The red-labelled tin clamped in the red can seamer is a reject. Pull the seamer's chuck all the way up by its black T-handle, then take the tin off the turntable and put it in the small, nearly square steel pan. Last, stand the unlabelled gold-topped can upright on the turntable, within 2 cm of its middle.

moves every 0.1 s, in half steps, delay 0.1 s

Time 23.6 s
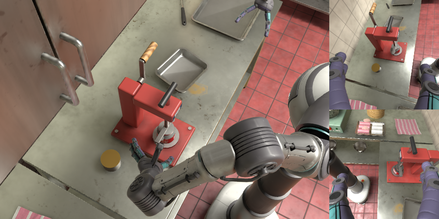C561 R567712438457559432411485543083t500450596i508549597m492549597e631658451 L493701331503563578591530472083t500550596i508451597m492451597e537645310

hold
R500506500 L500504500
R500518500e500518500 L500518500e500518500
R500534500e500536500 L500536500e500536500
R502546499e500546500 L500548500e500546500
R502552499e498548501 L502550499e497546499
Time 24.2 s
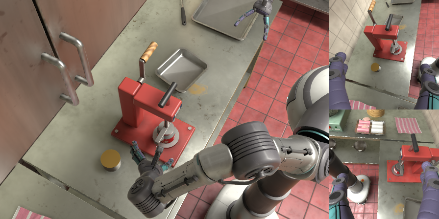C561 R567717438457559432411485543083t500450596i508549597m492549597e631662451 L493707331503563578591530472083t500550596i508451597m492451597e537649310

R500546500e498546501 L502546499e499544498
R500540500e500542500 L500540500e500542500
R500528500e502536496 L500528500e504538502
R500514500 L500512500
hold
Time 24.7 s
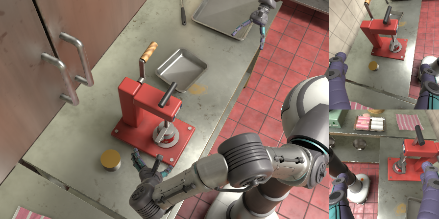C561 R567728438457559432411485543083t500450596i508549597m492549597e631674451 L493717331503563578591530472083t500550596i508451597m492451597e537660310

hold
R502500499 L502502499
hold
R499500498t500502500i500499500m500499500
R490504495505504504500t500505500i500495500m500495500 L500500500
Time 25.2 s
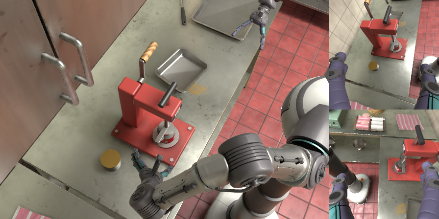C561 R567728438457559432411485543083t500450596i508549597m492549597e631674451 L493717331503563578591530472083t500550596i508451597m492451597e537661310

R477510486510508508500t500508500i500492500m500492500
R464514475516514511500t500510500i500490500m500490500
R451520469522518513500t500509500i500492500m500492500
R444522466526520512500t500507501i500495501m500495501
R441522463528522511500t500496500i500501500m500501500
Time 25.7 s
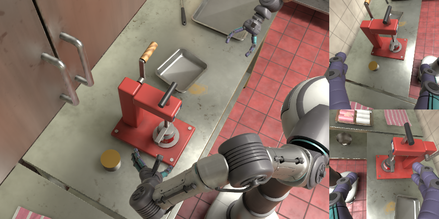C561 R558732432445563445418471550064t500462596i508537597m492537597e628673451 L493717331503563578591530472083t500550596i508451597m492451597e537661310

R441522463531522509500t500497499i500498499m500498499
R441524463532522506500t500500499i500498499m500498499
R441522463533522504500t500504499i500497499m500497499
R442522465533520501500t500511500i500493500m500493500
R442522465535518500500t500522498i500484499m500484499
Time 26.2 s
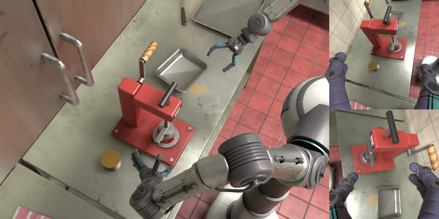C561 R542738423433571477430452553060t500463596i508534597m492534597e613671445 L493717331503563578591530472083t500550596i508451597m492451597e537661310

R442522465534516498500t500499500i500501500m500501500
R442522465535514495500t500493500
R442522465534514494500
R445520468528510492500
R452518471523506488500e450518386
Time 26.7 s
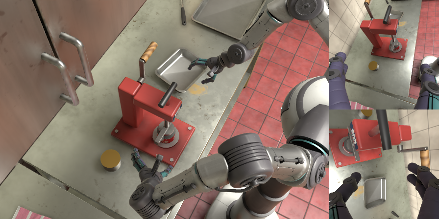C561 R526744415435576509435439545057t500466596i508533597m492533597e588667420 L493717331503563578591530472083t500550596i508451597m492451597e537661310

R456516473519504489500e464526410
R459514475513502490500e474530453
R469512479508500490500e482528490
R484508489502500492500e490518503
Re498506504
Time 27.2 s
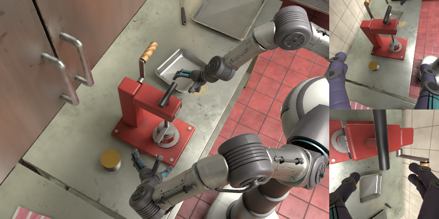C561 R516748408443579520430440538058t500465596i508534597m492534597e579673402 L493717331503563578591530472083t500550596i508451597m492451597e537661310

hold
hold
hold
hold
R489516504t500504500i500496500m500496500e492520514
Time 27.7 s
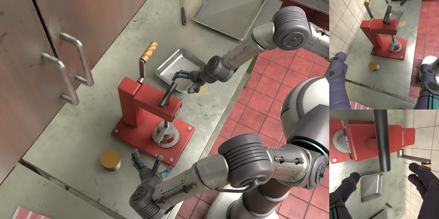C561 R516748408443580520430440539058t500465596i508534597m492534597e579674402 L493717331503563578591530472083t500550596i508451597m492451597e537661310

R477532509t500508500i500493500m500493500e483544529
R466546513t500510500i500490500m500490500e480564540
R463552516t500509500i500489500m500489500e483576541
R466548513t500506500i500488500m500488500e486576532
R476536510t500505500i500488500m500488500e494560520
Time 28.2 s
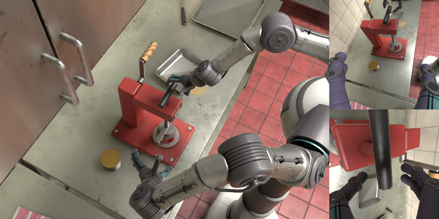C561 R508759411443580520430441539037t500475596i508523597m492523597e575686410 L493717331503563578591530472083t500550596i508451597m492451597e537661310

R487518506t500506500i500495500m500495500e498532508
Ri500495500m500495500e498514504
Rt500505500
Rt500504500i500499500m500499500
Rt500509497i500494498m500494498
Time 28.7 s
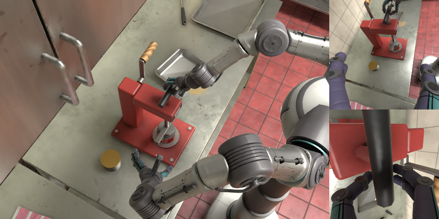C561 R506762412443580520430440539020t500482596i508514597m492514597e574695413 L493717331503563578591530472083t500550596i508451597m492451597e537661310

Rt500502500i500499500m500499500
Rt500503500i500497500m500497500
Rt500498501i500497501m500497501
hold
Ri500496500m500496500
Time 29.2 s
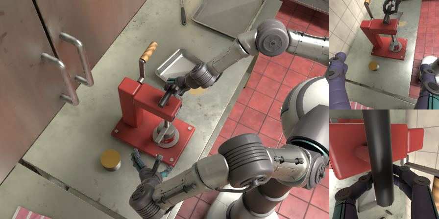C561 R506762412443580520430440539013t500486596i508510597m492510597e574695413 L493717331503563578591530472083t500550596i508451597m492451597e537661310

Ri500495500m500495500
Ri500495500m500495500
Ri500500499m500495500
Rt500503499i500497499m500497499
Rt500513495i500489495m500491495
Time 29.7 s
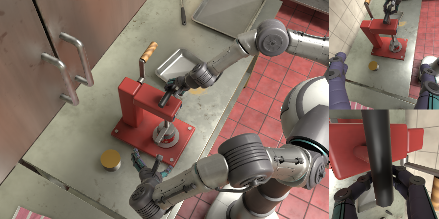C561 R506762412443580520430440539011t500485596i508508597m492506598e574695413 L493717331503563578591530472083t500550596i508451597m492451597e537661310

Rt500523487i500481489m500483489
Rt500527481i500476484m500478484
Rt500524483m500479486
R503486498t500522485i500479487
R505472497i500481488m500483489
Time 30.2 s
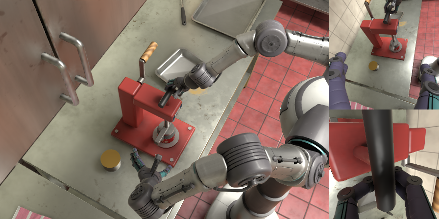C561 R505763412444580520429441539000t500493593i508501595m492500594e574696413 L492717331503563578591530472083t500550596i508451597m492451597e537661310

R505460497i500482488m500484490e504476511
R505456497e509476518
R505454497e507472512
R505454497
R505456497
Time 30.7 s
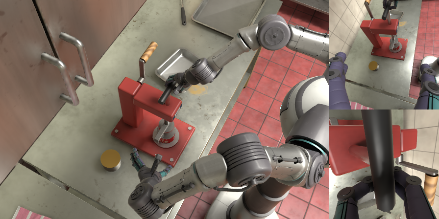C561 R505757412444580520430441539000t500493593i508501595m492500594e575692415 L492717331503563578591530472083t500550596i508451597m492451597e537661310

R507450496
R507456496
hold
Rt500522485m500483488
hold
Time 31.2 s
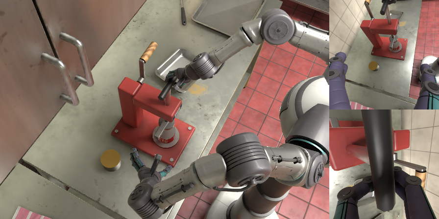C561 R505751412444580520429441539000t500493593i508501595m492500594e576688416 L492717331503563578591530472083t500550596i508451597m492451597e537661310

hold
R505490497t500517489i500487492m500488492
Rt500500502i500505503m500507504
R505490497t500467506i500541504m500543505
Rt500442492i500559493m500561494
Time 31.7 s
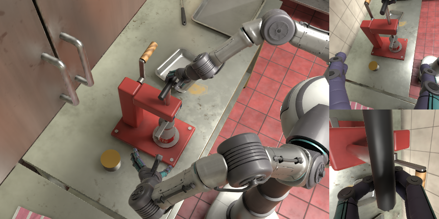C561 R506751412444580520430441539003t500491595i508506597m492505597e576688416 L493717331503563578591530472083t500550596i508451597m492451597e537661310

Rt500444485i500557484m500558484
Ri500535483
Rt500484488i500518487m500517487
Rt500492492i500509492m500510491
Ri500506495
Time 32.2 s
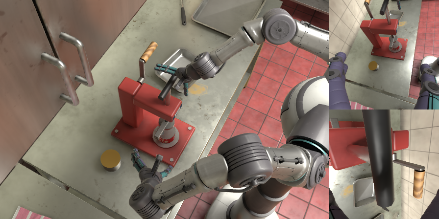C561 R506750412443580520430440539083t500430582i508568585m492568584e576687416 L493717331503563578591530472083t500550596i508451597m492451597e537661310

R504498500498502501500t500501500i500497502m500497502 L499500503497498499500
R512494497493504504500t500504504m500497503 L495504508492492495500
R525490494486508508500t500505504 L491508512486486492500
R537486492479512512500t500505504m500500499 L491510517479482489500
R543484490473514514500 L491512520476478487500
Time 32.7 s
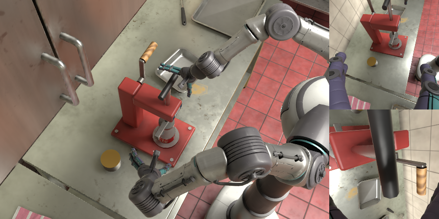C561 R509748411441579517434440546083t500432583i508565586m492567586e578684417 L491719332500568573594525477083t500550596i508451597m492451597e537660313

R547486488472514515500 L489512521474476488500
R542488489470516516500t500504503i500496503m500503497 L489514521474474488500
R533490492470516516500t500500501i500500501m500506494 L489514521474472488500
R525492494470516516500t500499500i500501500m500502498 L489514521473472490500
R520494495470516516500 L490516522474472492500
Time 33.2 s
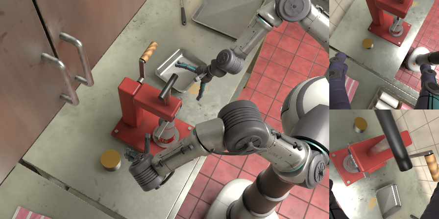C561 R520745408432573506450448569083t500435586i508564588m492568585e585678427 L488723338494584554599510496083t500550596i508451597m492451597e538659326

R519496496470516516500i500500499m500500499 L490516522475470494500
R517498497470516516500 L488514523476470496500
R515500498471516518500 L488514523476470498500
R515500498471516518500t500499499i500499500m500506494 L488516523477470500500
R513500499470516516500t500508505i500493505m500501499 L489518521479468503500e511526561
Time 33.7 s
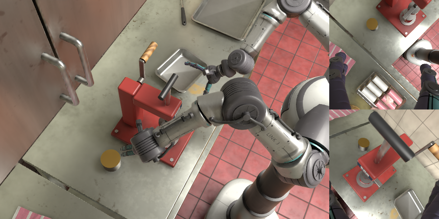C561 R524745407422562498468463588083t500434586i508564587m492566587e591687440 L485727343486594530597508521083t500550596i508451597m492451597e539662341

R512500500472516515500t500518510i500485508m500493505 L487516522478468506500
R512500500472516515500t500525511i500481509m500486509 L488516523479468508500
R511500498470516516500t500493496i500507496m500505495 L488518523480468510500
R509500499473514517500t500485491m500509492 L489518525482468513500
R509502499476512514500 L488518526484468516500e514524536
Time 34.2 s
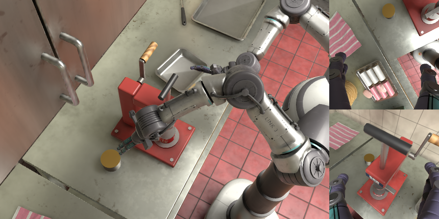C561 R527744407413549494486486598083t500445593i508556593m492560592e597700447 L482732349474596506586520546083t500550596i508451597m492451597e543669356

R507502500478510511500 L487518524485468518500e514520527
R506502499484510508500i500502498 L488520523489470521500e514522527
R504500500490506506500 L488520523492472526500e514524527
Rt500505504i500498502 L488520523496474528500e515524526
Rt500514509i500490506m500497502 L487520524500476531500e511520519
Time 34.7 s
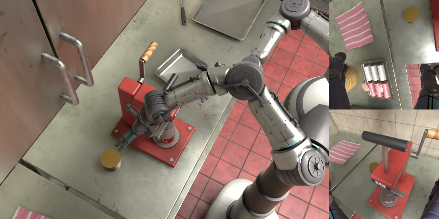C561 R528745407409541495494500600083t500435586i508565587m492566587e601708449 L478737355457589486565541564083t500550596i508451597m492451597e547676365

Rt500522511i500484509m500491506 L487520524505480532500e506512510
Rt500517507m500491505 L487520522513486534500e501500502
Rt500488492i500508494m500504495 L491518520521492532500
Rm500508493 L490516518526498528500
Rm500509493 L489516513529502525500
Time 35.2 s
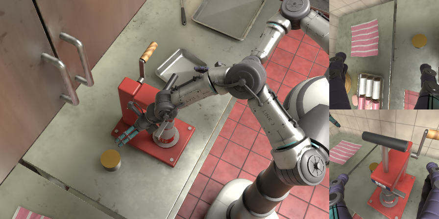C561 R528745407409541495494500600083t500445592i508557592m492558593e601708449 L474742362435575489542548577083t500550596i508451597m492451597e548678367

Rm500506495 L491514512532504523500
Rm500504496 L491512512533504520500
Rm500504496 L491512512535506519500
Rm500503496 L493512511535506516500
L493510511537506515500
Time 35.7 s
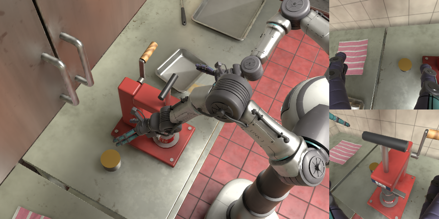C561 R528745407409541495494500600083t500435585i508563588m492562590e601708449 L472746365422562512538530587083t500550596i508451597m492451597e536673351

L493510511537506515500e460528442
L492510510536506513500e468532451
L493510509533508513500
L495508508528506511500
L498506504521504508500
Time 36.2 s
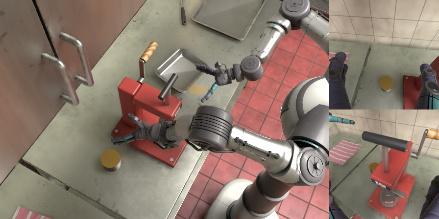C561 R528745407409541495494500600083t500435585i508563588m492562590e601708449 L470749369417544534541506591083t500550596i508451597m492451597e525680336

L499504503512502504500
hold
L500500500
hold
hold
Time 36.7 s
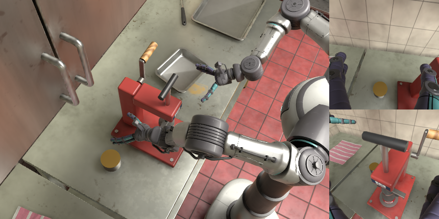C561 R528745407409541495494500600083t500435585i508563588m492562590e601708449 L469749369416539538542500591083t500550596i508451597m492451597e523684333

R500502500
R500506500 L500506500
R502514499e500518500 L500514500e499516498
R502522499e500526500 L500522500e501524497
R500528500e500532500 L502528499e502530499
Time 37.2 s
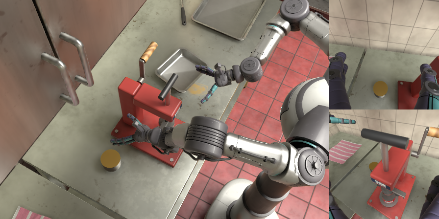C561 R528747407409541495494500600083t500435585i508563588m492562590e601710449 L469752369416539538542500591083t500550596i508451597m492451597e523686333

R500534500e500536500 L502534499e500534500
R500542500e499542498 L500542500e498542501
R500550500e499546498 L500548500e497548502
R500548500e499546498 L500546500e498546501
R502542499e500544500 L500544500e500544500
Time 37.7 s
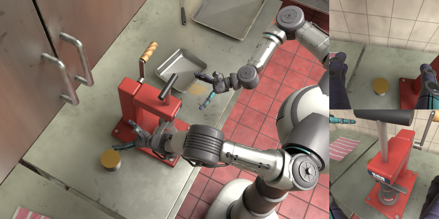C561 R528758407409541495494500600083t500435585i508563588m492562590e601720449 L469763369416539538542500591083t500550596i508451597m492451597e523696333

R502542499e500544500 L502544499e500544500
R500542500e499542498 L503542501e500542500
R500538500e499540498 L501538502e500538500
R502536499e500538500 L500536500e500536500
R502536499e500536500 L502536499e500536500
